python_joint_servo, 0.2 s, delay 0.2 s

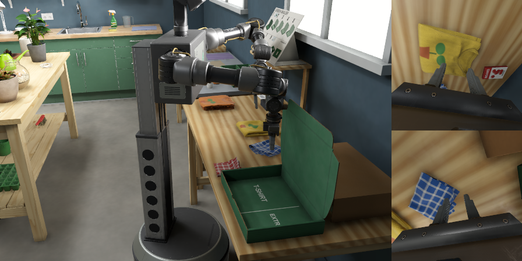R joints 86 9 -110 94 -70 -5 -9, 483 -75 882, 0 0 -100, 7 -100 0, 34. L joints 101 45 -119 129 -61 -12 99, 422 265 951, 10 -11 -99, 94 34 6, 50. Torso joints 798. Base. Camera 459 -1657 1658, -19 89 -41, 98 20 -2
right.servo_j([1.509, 0.153, -1.917, 1.638, -1.224, -0.080, -0.162])
right.gripper.move(0.034)
left.servo_j([1.754, 0.785, -2.074, 2.252, -1.071, -0.206, 1.734])
left.gripper.move(0.050)
torso.move(0.798)
base.move(0.000, 0.000, 0.000)

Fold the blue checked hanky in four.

right.servo_j([1.489, 0.149, -1.922, 1.622, -1.204, -0.098, -0.174])
